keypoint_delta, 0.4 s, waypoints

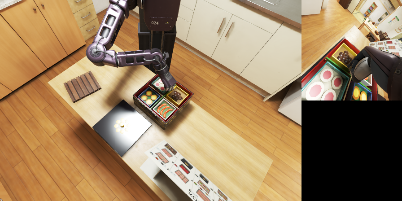R 112 739 467, 0 100 0, 73 0 -69, 0, tips 18 37 68, 14 40 105, 5 37 63, -9 34 56, -19 33 50. Base. Camera 879, 1 89 46, 100 -2 0

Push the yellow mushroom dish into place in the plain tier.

R511529507500500500500500500t500500500i500501501m500499500r500500500l500500500 B500500500
